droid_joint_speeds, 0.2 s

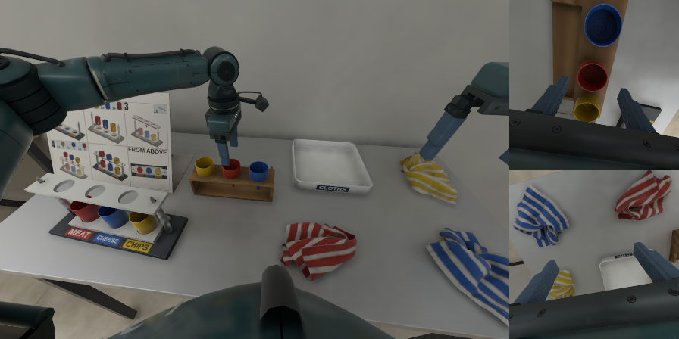R joints -16 129 32 111 -52 86 -144, 375 -300 295, 0 0 -100, 0 100 0, 110. L joints 102 27 -98 84 101 -88 141, 515 115 161, 0 -1 -100, -100 9 0, 72. Torso joints 394. Base. Head 6 43. Camera 112 8 477, 73 7 -68, 10 -100 0

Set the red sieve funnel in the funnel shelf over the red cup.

[0.00, 0.00, 0.00, 0.00, 0.00, 0.00, 0.00, 0.00, -0.16, 0.00, -0.05, 0.02, -0.13, 0.14, 0.01, 0.34, 0.000, 0.000, 0.000, 0.00, 0.00, 0.00]
